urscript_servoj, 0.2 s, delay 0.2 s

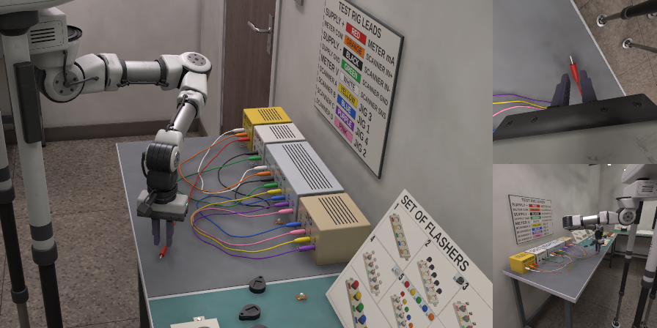R joints -1 85 110 136 -72 -80 -3, 360 -292 39, -1 -1 -100, -72 69 0, 19. Torso joints 682. Base. Camera -253 -1430 946, 53 71 -47, 82 -58 5
servoj([-0.0220, 1.4755, 1.9201, 2.3717, -1.2495, -1.3896, -0.0587])
rq_move(211)
set_torso([0.682])
set_base([0.000, 0.000, 0.0000])

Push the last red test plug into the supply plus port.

servoj([-0.0165, 1.4350, 1.9886, 2.3375, -1.1746, -1.3616, -0.0546])
